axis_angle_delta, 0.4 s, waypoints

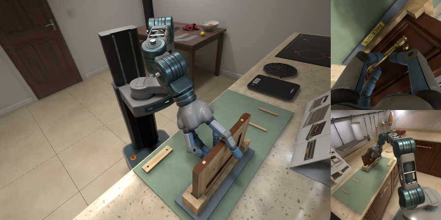R 672 -31 1077, 55 13 -83, 80 22 56, 86, tips 0 -22 162, 23 0 157, 0 84 160, -29 0 157. Base. Camera 899 -276 1500, -70 34 -63, 50 86 -9

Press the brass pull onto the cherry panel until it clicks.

position: 0.3 0.1 -0.2; rotation: 0.32 -0.95 -0.03 2.0; gripper: 6.5; thumb: 0.0 2.8 -1.5; index: -0.2 0.0 0.0; middle: 0.0 -1.7 0.4; ring: -0.3 0.0 -0.1
base: 0.0 0.0 0.0
